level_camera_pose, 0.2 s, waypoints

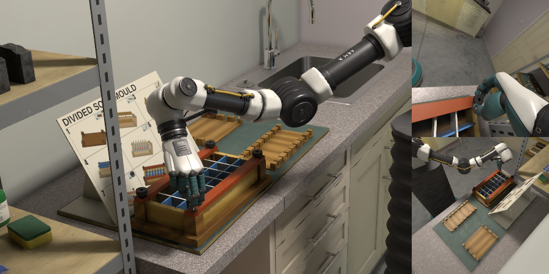R -68 694 1291, -1 100 0, 36 0 -93, 18, tips 15 28 124, 23 60 125, 6 62 125, -10 42 56, -22 42 51. Base. Camera 815, -2 39 92, 100 6 0
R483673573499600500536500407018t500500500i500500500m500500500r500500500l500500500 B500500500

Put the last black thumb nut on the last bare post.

R483674573499600500536500407003t501514496i498491497m500496498l501499501
